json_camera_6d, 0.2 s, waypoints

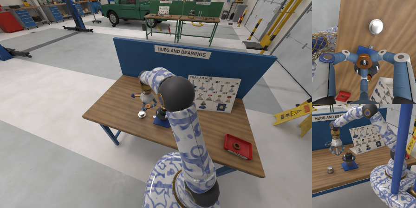R -58 24 751, -1 67 75, 48 -65 59, 31, tips 0 -23 131, 21 12 132, -21 12 132. Base. Camera 760, 0 -67 -75
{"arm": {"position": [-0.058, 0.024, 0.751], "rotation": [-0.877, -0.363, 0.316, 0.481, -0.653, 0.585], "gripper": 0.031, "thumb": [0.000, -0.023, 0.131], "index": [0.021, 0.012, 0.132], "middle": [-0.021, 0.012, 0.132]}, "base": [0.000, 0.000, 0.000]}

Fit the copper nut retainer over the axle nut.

{"arm": {"position": [-0.005, 0.013, 0.751], "rotation": [-0.876, -0.359, 0.322, 0.482, -0.651, 0.586], "gripper": 0.017, "thumb": [0.000, -0.011, 0.124], "index": [0.002, 0.001, 0.118], "middle": [-0.003, 0.002, 0.120]}, "base": [0.000, 0.000, 0.000]}
